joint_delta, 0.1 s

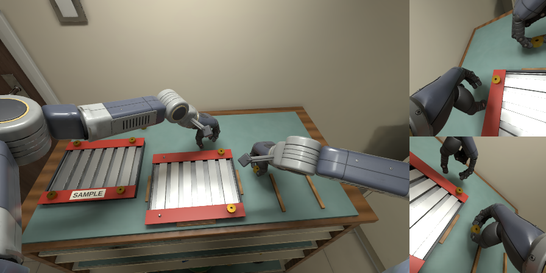R joints 62 82 -104 118 42 -64 68, 461 -202 931, 0 0 -100, 100 2 0, 16, tips 15 31 124, 24 62 125, 6 63 125, -10 42 56, -22 42 51. L joints 12 91 -107 68 93 -38 7, 585 -53 935, 0 0 -100, -64 77 0, 38, tips 15 -21 124, 24 -73 126, 6 -73 125, -10 -40 66, -21 -39 59. Torso joints 593. Base. Camera 114 -8 1455, 69 -5 -72, -8 -100 0

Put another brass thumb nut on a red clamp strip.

R452526540533538458516485t501514496i499493498m500493497r500500500l500501499 L538516472490492512562501t500500500i500500500m500500500r500500500l500500499
